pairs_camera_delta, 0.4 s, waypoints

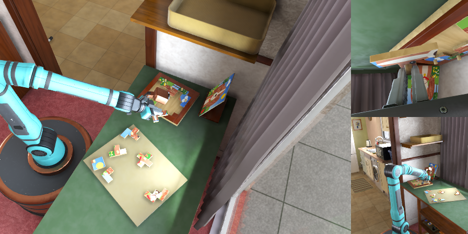R -81 -27 1367, 67 19 71, -30 -81 50, 9. Camera 1239, 8 -53 -84

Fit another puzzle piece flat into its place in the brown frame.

position x=+61 y=-79 z=+56 rotation rx=+2.9 ry=-15.9 rz=-24.6 grip=-8
